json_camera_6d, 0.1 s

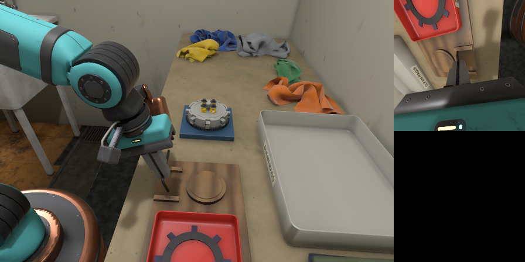R -72 83 510, 31 76 57, -95 21 23, 4. Camera 460, 4 -79 -61
{"arm": {"position": [-0.072, 0.083, 0.510], "rotation": [-0.053, 0.615, -0.787, -0.950, 0.211, 0.229], "gripper": 0.004}}

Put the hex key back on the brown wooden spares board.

{"arm": {"position": [-0.072, 0.088, 0.516], "rotation": [-0.044, 0.615, -0.787, -0.951, 0.215, 0.222], "gripper": 0.006}}
